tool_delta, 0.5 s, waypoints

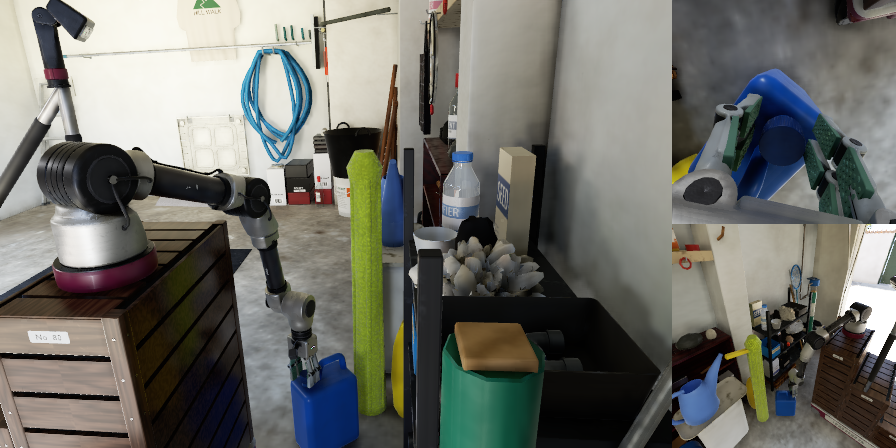R -141 906 1220, 0 100 -1, -82 1 58, 56. Camera 1208, -1 31 95, 100 5 0

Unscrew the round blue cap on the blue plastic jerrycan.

R493513500500500618500
